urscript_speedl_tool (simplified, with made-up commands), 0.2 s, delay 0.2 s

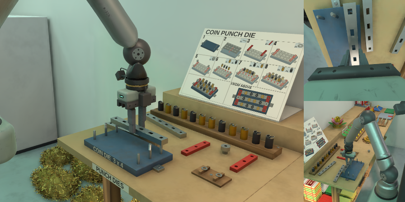R -39 336 822, 0 100 0, 72 0 69, 26. Base. Camera 405, 0 29 96, 100 -1 0

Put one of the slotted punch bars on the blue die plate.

speedl(in_tool([0.000, 0.001, 0.023, 0.00, 0.00, 0.00]), a=5)
rq_move(255)
set_base([0.000, 0.000, 0.00])
